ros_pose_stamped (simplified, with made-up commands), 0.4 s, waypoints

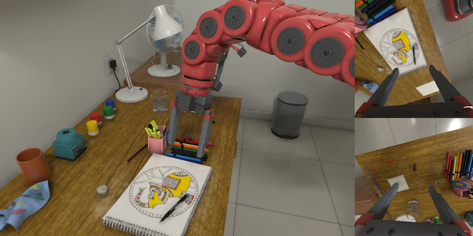R 719 -390 185, 16 -6 -98, 30 95 -1, 80. L 719 58 196, 10 24 -97, -92 40 0, 80. Camera 595 562 578, 24 -83 -50, -96 -27 -2
right_pose: {position: {x: 0.7194, y: -0.3901, z: 0.1854}, orientation: {x: 0.153, y: 0.984, z: -0.016, w: 0.086}}
right_gripper: {position: 0.0800}
left_pose: {position: {x: 0.7186, y: 0.0576, z: 0.1956}, orientation: {x: -0.545, y: 0.829, z: 0.072, w: 0.108}}
left_gripper: {position: 0.0800}

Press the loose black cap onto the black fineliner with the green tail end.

right_pose: {position: {x: 0.7193, y: -0.3897, z: 0.0852}, orientation: {x: 0.153, y: 0.984, z: -0.016, w: 0.086}}
left_pose: {position: {x: 0.7183, y: 0.0577, z: 0.0954}, orientation: {x: -0.545, y: 0.829, z: 0.072, w: 0.108}}
